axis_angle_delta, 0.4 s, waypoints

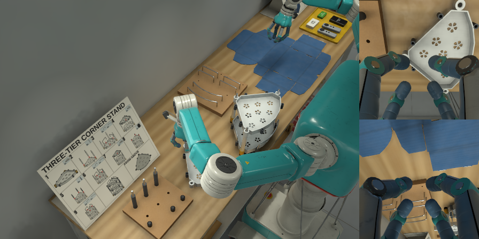R 476 -350 197, 6 30 -95, -56 80 22, 26, tips 0 -20 123, 20 0 123, 0 19 123, -20 0 123. L 430 387 188, -1 0 -100, 72 -70 -1, 33, tips 0 23 123, 23 0 123, 0 -23 123, -23 0 123. Camera -37 996 1268, 40 -49 -77, -78 -63 0

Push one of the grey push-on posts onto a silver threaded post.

right position: 0.0 0.0 0.0; gripper: 2.7; thumb: 0.0 0.0 0.0; index: 0.0 0.0 0.0; middle: 0.0 0.0 0.0; ring: 0.0 0.0 0.0
left position: 4.2 12.5 -2.4; rotation: 0.79 -0.40 -0.47 0.8; gripper: 3.4; thumb: 0.0 0.1 0.0; index: 0.0 0.0 0.0; middle: 0.0 -0.1 0.0; ring: 0.0 0.0 0.0
